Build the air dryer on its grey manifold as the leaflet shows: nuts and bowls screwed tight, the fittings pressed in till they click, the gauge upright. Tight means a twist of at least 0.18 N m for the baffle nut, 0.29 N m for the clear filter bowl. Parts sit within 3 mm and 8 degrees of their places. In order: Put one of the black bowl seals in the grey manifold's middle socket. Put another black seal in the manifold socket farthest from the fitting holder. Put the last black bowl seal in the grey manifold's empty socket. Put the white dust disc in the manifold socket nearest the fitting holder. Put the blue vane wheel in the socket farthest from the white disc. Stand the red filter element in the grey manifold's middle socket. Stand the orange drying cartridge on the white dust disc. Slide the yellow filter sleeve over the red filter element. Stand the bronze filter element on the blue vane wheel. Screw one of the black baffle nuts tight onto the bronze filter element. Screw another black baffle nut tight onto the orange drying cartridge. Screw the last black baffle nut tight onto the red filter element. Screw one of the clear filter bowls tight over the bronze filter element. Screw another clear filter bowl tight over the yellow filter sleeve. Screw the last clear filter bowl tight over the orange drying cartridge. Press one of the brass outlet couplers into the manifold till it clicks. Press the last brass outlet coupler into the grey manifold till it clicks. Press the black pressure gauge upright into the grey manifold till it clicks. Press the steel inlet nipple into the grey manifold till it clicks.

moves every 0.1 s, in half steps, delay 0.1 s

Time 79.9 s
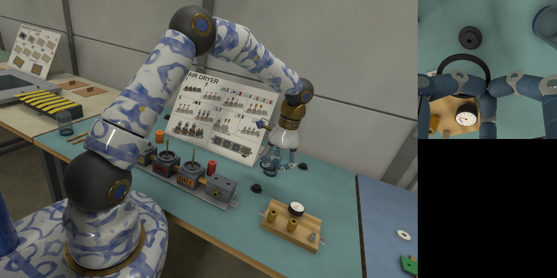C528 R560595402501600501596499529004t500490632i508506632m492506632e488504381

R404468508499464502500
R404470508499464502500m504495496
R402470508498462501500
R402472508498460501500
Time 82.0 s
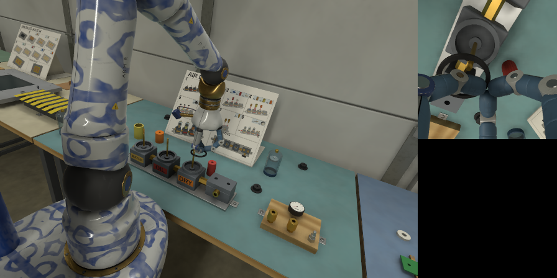C528 R504591406500600500548500588004t500490633i508505632m492505632e461484353

R502548507e501512542
R502542509
R502524507
hold
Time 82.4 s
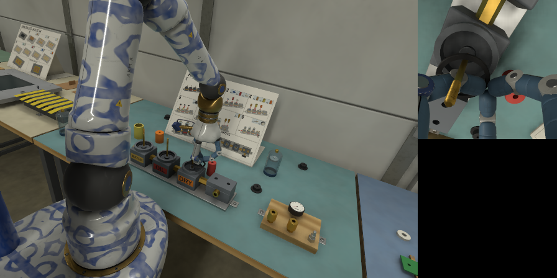C528 R504601407500600500548500588004t500489632i508505632m492505632e461486362

hold
hold
R500500500t500504497i500497498m502496497
Rt500501499i500499499m501499499
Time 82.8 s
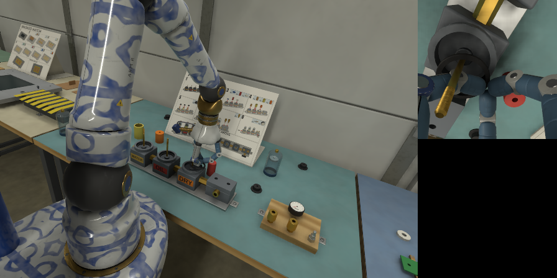C528 R504602407500600500548500588004t500489632i508505632m492505632e462486362

Rt500499500i501500500m499500500
Rt500498500i501501500m499501500
Rt500497500i502501500m498501500
Rt500497500i503502500m497502500
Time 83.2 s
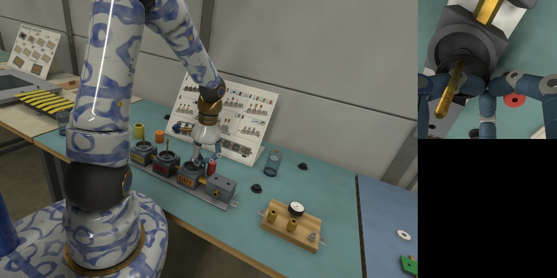C528 R504602407500600500548500588005t500488632i508505632m492505632e462486362

Rt500496500i505503500m494503500
hold
hold
Ri502501501
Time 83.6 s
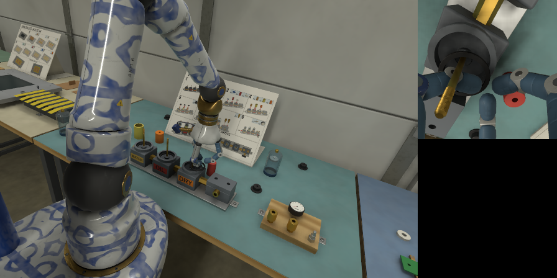C528 R504602407500600500548500588014t500484632i512508632m487508632e462486362

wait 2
R500498500
R500492500
R501486498
R508486492
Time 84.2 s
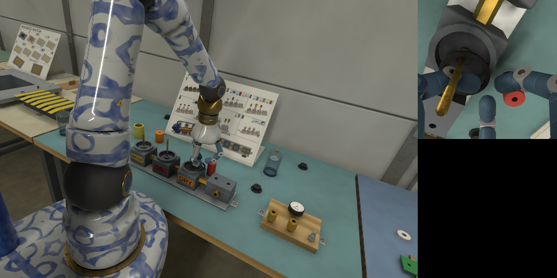C528 R504602407500600500548500588017t500483632i514509633m485509632e462486362

R518490486
R524498480
R527504478
R523512484
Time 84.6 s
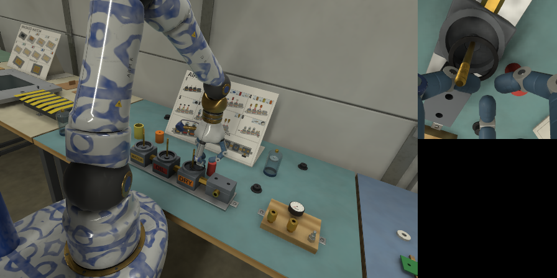C528 R508600405500600500548500588017t500483632i514509633m485509632e462486360

R516518488
R502512492
R490504497
R484500500
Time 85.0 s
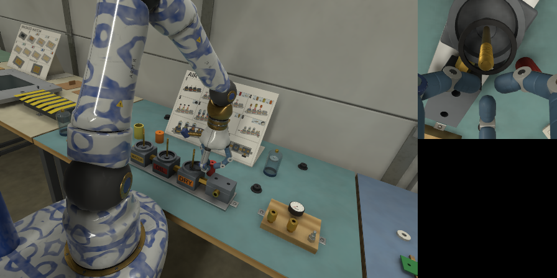C528 R511603402500600500548500588017t500483632i514509633m485509632e464486362

R484500500
R485500500
R484500500
R479500500t500499501
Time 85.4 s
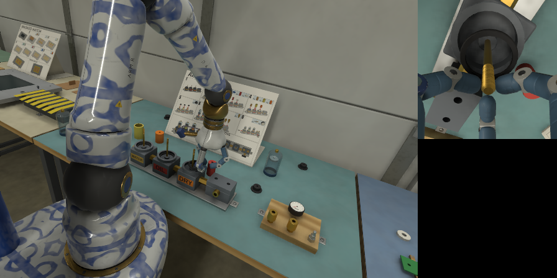C528 R508602401500600500548500588017t500484632i513510632m485509632e463486360

R484500500i502498501
R492500500
Ri501500500
R500500500
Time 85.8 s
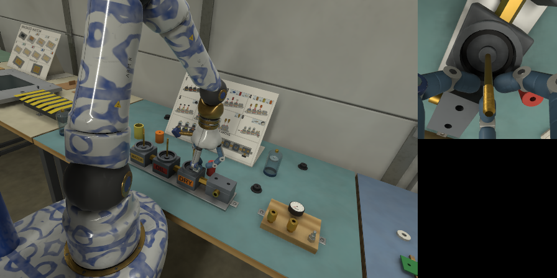C528 R504603401500600500548500588018t500483633i515508633m485509632e462485358

hold
hold
hold
R506482500
R510462501
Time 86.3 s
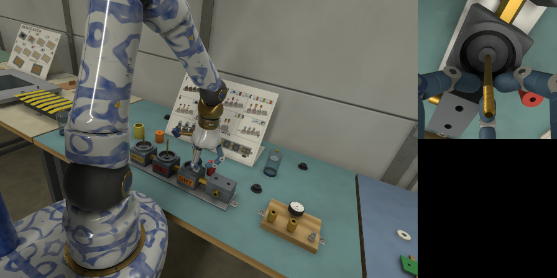C528 R504603401500600500548500588018t500483633i515508633m485509632e462485358

R506446500
R504438499
R502440499
R502450499
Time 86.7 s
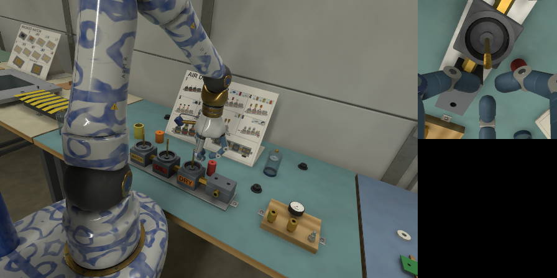C528 R506592401500600500548500588018t500483633i515508633m485509632e461483351

R502470501
hold
hold
hold
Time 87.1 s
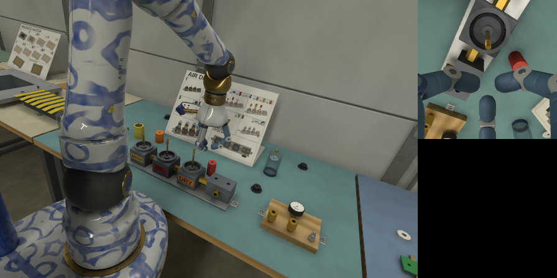C528 R507585402500600500548500588018t500483633i515508633m485509632e461483347

R511484505501494498500t500497500i502502500m497501500
R522470510502488499500t500492500i507504500m493504500
R532474517503480497500t500487500i512507500m488507500
R545484523504472495500t500485504i515509506m485509506
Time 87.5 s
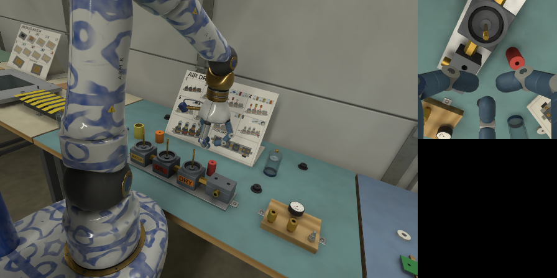C528 R509581403501600501544499590023t500480633i517510633m483509632e461483347

R554490530505468495500t500485509i516509512m484509512
R561492534506466493500t500484513i515509513m485509513
R567494535507464491500m490506509
R572494539507464491500
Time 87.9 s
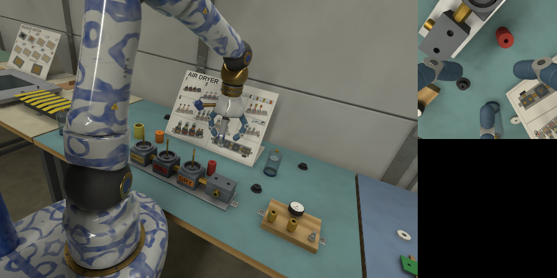C528 R521578409504600505521495598064t500461641i535520643m465520643e463484355

R577496543507464491500t500498501
R579498545507464490500
R578496547505466489500t500498500e536530550
R576496546505466489500e541532547
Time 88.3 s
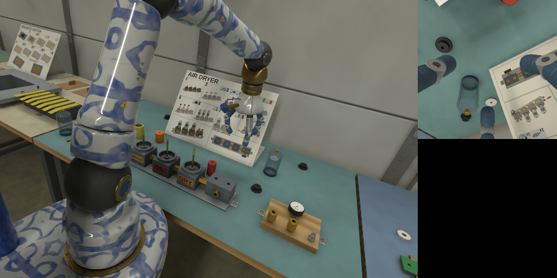C528 R537578419507599510493490599076t500455647i540523647m460523647e471489366

R576498548505464489500t500499500e547534540
R575500544505466489500
R573500543506466487500
R571502545506464487500
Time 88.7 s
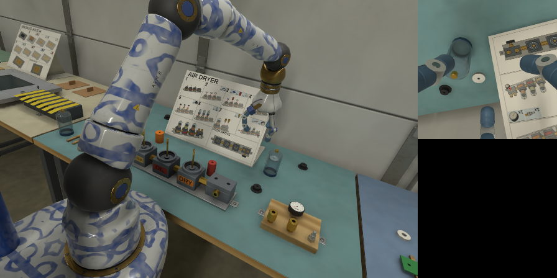C528 R554577429511598515466489593077t500454647i540523647m460523647e481497376

R567506544504464487500
R561510540504466487500
R555512534504468487500
R550516531504466485500
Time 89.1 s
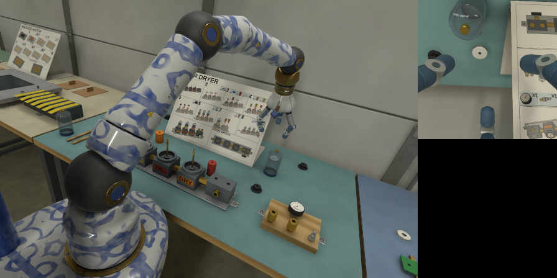C528 R569578439514597521441492580077t500454647i540523647m460523647e493507382

R544522529502466484500
R538524527502466484500
R533528524502468484500
R529534521502470486500
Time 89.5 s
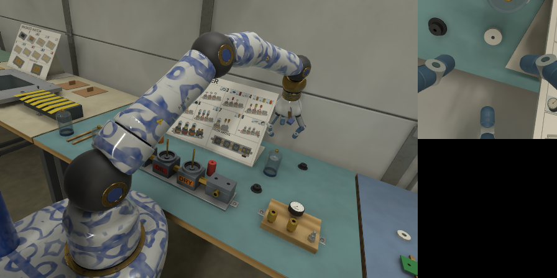C528 R579583446518595526421498562077t500454647i540523647m460523647e501515384

R525542522501474488500
R523548521501480490500
R517548519502490494500
R514540516501498496500
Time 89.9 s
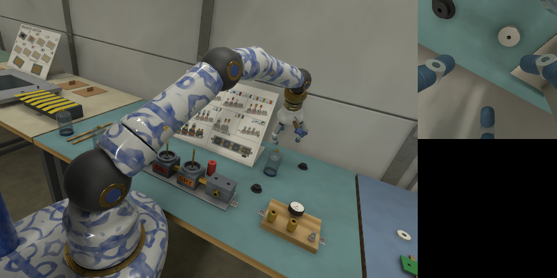C528 R585592451521593530410505544077t500454647i540523647m460523647e506522385

R508522508
R501508502
hold
hold
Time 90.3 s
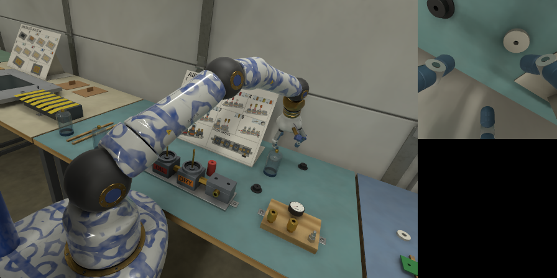C528 R587598453522593531410507543077t500454647i540523647m460523647e508527387

R507516512
R516534523
R517548521
R509550513
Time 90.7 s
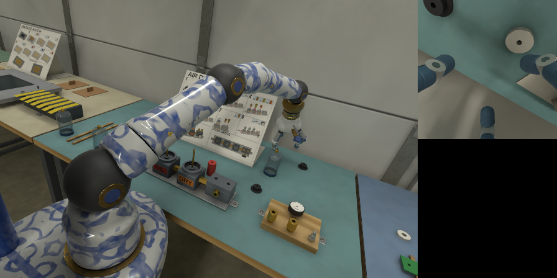C528 R589602456522593530410507543077t500454647i540523647m460523647e510532388

R502546507
R501536502
R500520500
R500506500
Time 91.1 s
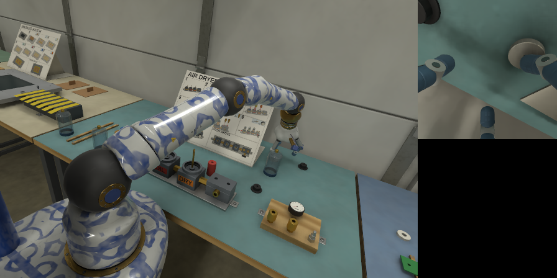C528 R590612458522593530410507543076t500454647i540523646m460523647e512539390

Ri502500501
hold
R502502499i503501501
R511502491500498494500i504501501
R520500481501496490500
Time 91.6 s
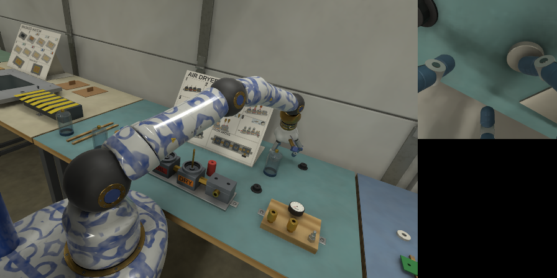C528 R590612457521593530410506543075t500454647i538523646m460523647e513539390

R528500468499494487500i506500501
R533500457497494487500i506499501e499478487
R533500449498496491500i507499501e505480483
R530502444i507499501
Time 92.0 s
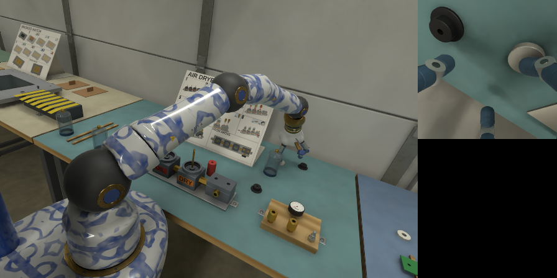C528 R595611451528591531409514540075t500454647i538524646m460523647e513534387

R521502439500500500500i508500501
R512504437499502502500
R501504436501502504500
R496504434500502506500i508501500
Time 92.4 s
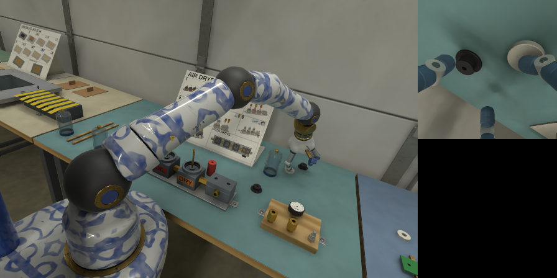C528 R600611438528591531409514540076t500454647i539522647m460523647e515529381

R493504436500504508500
R491504442502504509500i508502500
R491504450500504506500i508502501
R492504460500502506500i507502501
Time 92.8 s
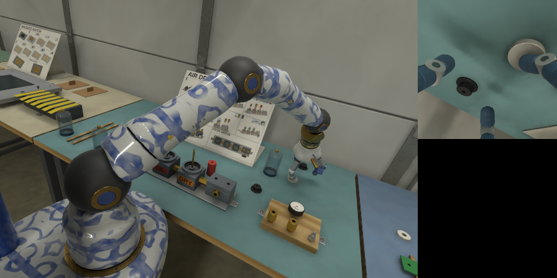C528 R599612425524592531410509542076t500454647i540522646m460523647e516522374

R496504478
Ri506502501
hold
hold
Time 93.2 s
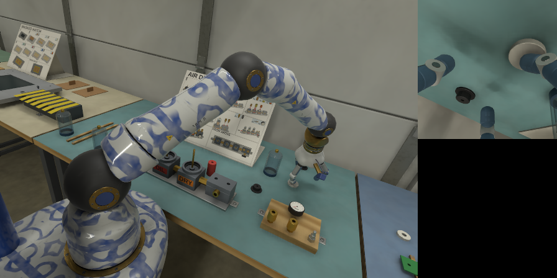C528 R598612420521593531410506543077t500454647i541523647m460523647e516520371

Ri506502501
hold
R500502500t500501500i505502500m501499500
R500488500t500507495i501501500m506496495
R498468499t500511491i500501500m510494488
R497462497497504503500t500512488i499501500m510494487
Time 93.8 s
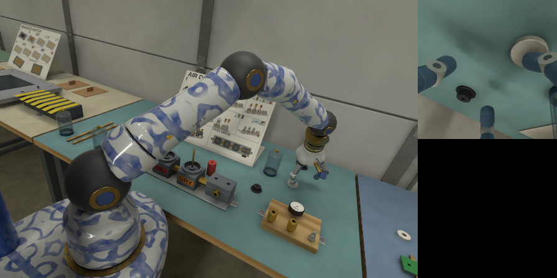C528 R598610420521593531410506543073t500458644i543524647m464521645e516520370

R495472496492510508500t500510495i491496499m505497499
R489484495488514513500t500497503i499500500m498501503
R484488491484518518500t500498501i496497498m501500497
R480490488482522520500t500498498i494496492m502499494
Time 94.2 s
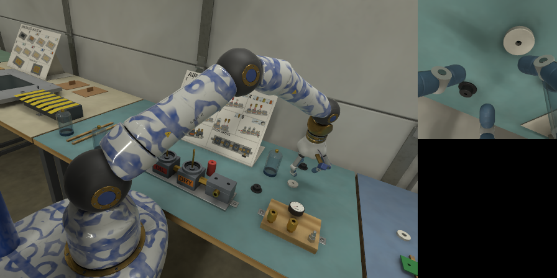C528 R596604418517596523414503550060t500465639i538522646m469518640e514519372

R478494490479522521500i489494487
R480496490480520519500t500502496i495497493
R482500491481520517500t500501498i497498494
R485506494484516512500t500501499i499499497
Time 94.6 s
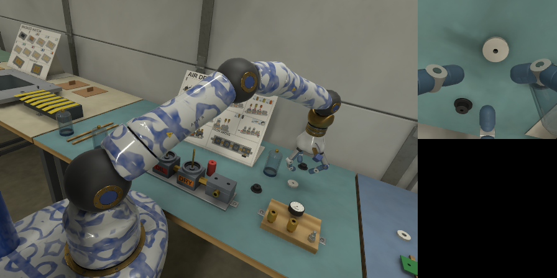C528 R591603415505600507423499564051t500466635i530517636m472516633e515525377

R491516495490510507500t500501499i498499497
R495514496t500507500i490494496m510494495
Rt500498503i500500499m500500499
Rt500499499i501501500m499501500
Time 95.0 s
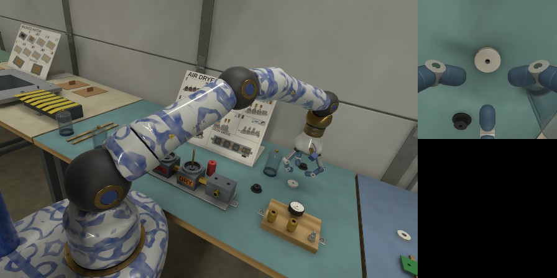C528 R589605414500600500427500569042t500470634i525514632m476514631e516529380

Rm495503502
hold
R501516498
R501538496e502512509
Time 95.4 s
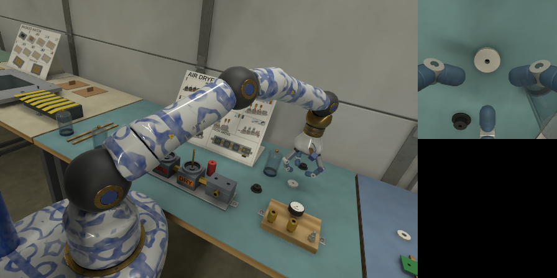C528 R589606414501600500427500569048t500467633i528516633m472516633e516529380

R501552498
R500554500
R500550500
R500542500
